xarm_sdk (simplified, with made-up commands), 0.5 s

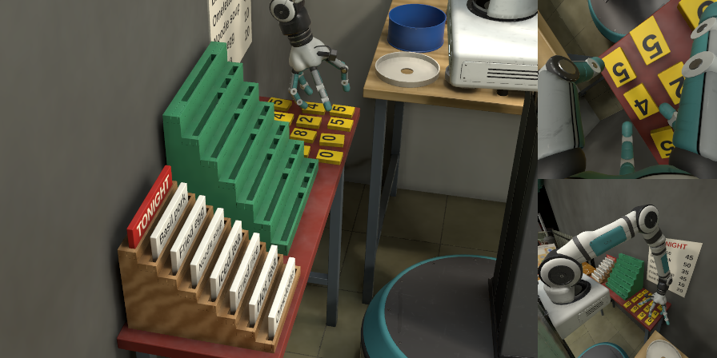R 444 -204 55, -37 2 -93, 92 -7 -37, 101, tips 0 -59 147, 109 -35 132, 34 47 147, -35 47 147, -109 -35 132. Base. Camera 287 1773 1191, 12 -81 -58, -99 -14 -1
arm.set_servo_cartesian([443.7, -203.6, 55.0, -158.0, 0.4, 85.9])
arm.set_gripper_position(544)
arm.move_thumb(0.0, -58.6, 147.1)
arm.move_index(109.4, -35.2, 132.4)
arm.move_middle(34.3, 47.4, 146.9)
arm.move_ring(-34.6, 47.4, 146.9)
arm.move_little(-109.4, -35.2, 132.4)
base.move(0.0, 0.0, 0.0)

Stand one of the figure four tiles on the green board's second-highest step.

arm.set_servo_cartesian([450.3, -202.9, 28.8, -158.2, -0.1, 85.4])
arm.set_gripper_position(404)
arm.move_thumb(0.0, -47.6, 146.1)
arm.move_index(113.1, -36.4, 128.6)
arm.move_middle(28.4, 38.6, 146.0)
arm.move_ring(-28.6, 39.7, 146.0)
arm.move_little(-113.1, -36.3, 128.6)
base.move(0.0, -0.1, 0.0)
